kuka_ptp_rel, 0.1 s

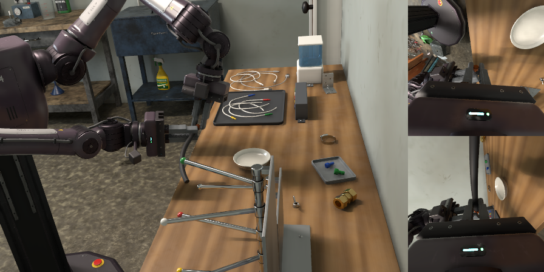R joints 87 -19 -112 77 12 -35 16, 438 412 137, 49 86 -12, -18 -3 -98, 11. L joints -12 136 -10 96 -50 60 63, 420 444 148, -5 -33 -94, 79 56 -24, 13. Torso joints 601. Camera 1297 -63 612, -77 45 -44, 55 83 -11

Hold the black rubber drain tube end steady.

R: GRIP(0.0)
L: GRIP(0.0)
